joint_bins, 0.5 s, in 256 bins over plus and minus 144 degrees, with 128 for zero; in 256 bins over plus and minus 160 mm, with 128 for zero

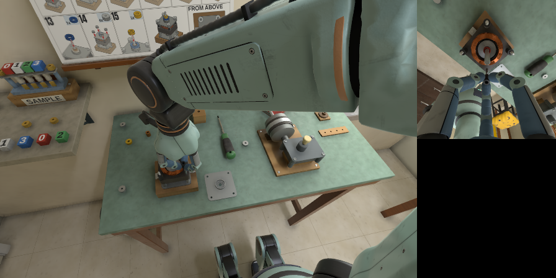R joints -37 -2 115 -8 59 116, 296 212 143, 0 -1 -100, 25 -97 1, 9, tips 0 -12 147, 10 7 146, -12 6 146. Torso joints 150. Base. Camera 54 196 571, 57 -12 -81, -20 -98 0

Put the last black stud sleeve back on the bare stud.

128 130 130 128 124 128 0 128 128 128 128 128 128 128 128 128 128 128 128 128
